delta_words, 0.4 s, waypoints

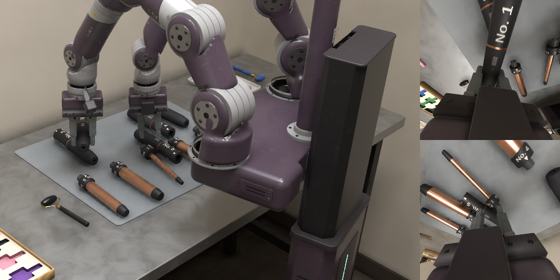R -91 881 1597, 8 99 8, -99 9 -7, 31. L -249 860 1500, 0 100 0, 98 0 18, 34. Base. Camera 1814, 4 49 87, 100 -7 0

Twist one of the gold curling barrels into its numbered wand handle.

R right 17 down 13 near 22 tipnear 5 ccw 31 tipleft 3 open 25 L right 1 up 1 tipaway 0 close 34 B500500500
